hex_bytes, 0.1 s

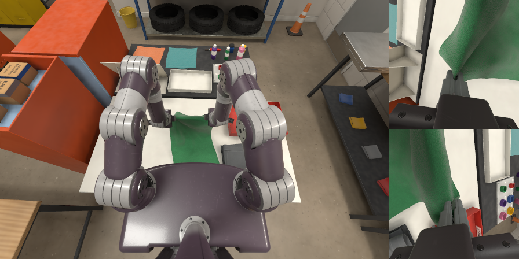R 87 786 484, -13 82 55, 0 -56 83, 7. L -142 785 474, 7 83 56, 5 56 -83, 5. Base. Head 0 63. Camera 1017, 0 89 45, 100 0 0

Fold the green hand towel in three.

82187779578F80A7F8EDB7F177578486880F80DFFF800800800800800
